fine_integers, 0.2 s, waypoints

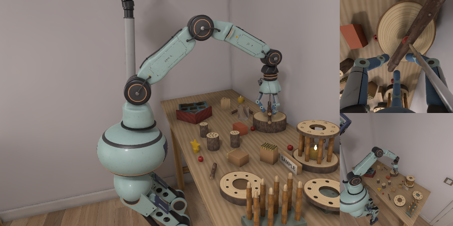R 578 7 115, 0 0 -100, 92 -39 0, 45, tips 0 -27 147, 27 17 147, -28 17 146. Base. Camera 82 -1090 584, 1 94 -35, 99 -6 -12
57780,710,11514,-26188,-17300,-73,4457,0,-2679,14680,2667,1678,14669,-2753,1737,14647,0,0,0

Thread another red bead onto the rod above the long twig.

57777,707,11510,-26194,-17332,-139,4013,0,-2841,14640,2453,1436,14696,-2353,1437,14647,-41,22,0
